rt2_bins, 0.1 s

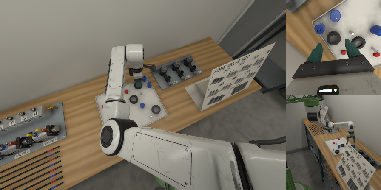R 793 43 84, 0 0 -100, -94 34 0, 73. Base. Head -28 68. Camera 492 168 629, 33 -18 -93, -47 -88 0

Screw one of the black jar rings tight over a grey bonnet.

0 127 128 121 128 128 128 57 128 128 128 128 128
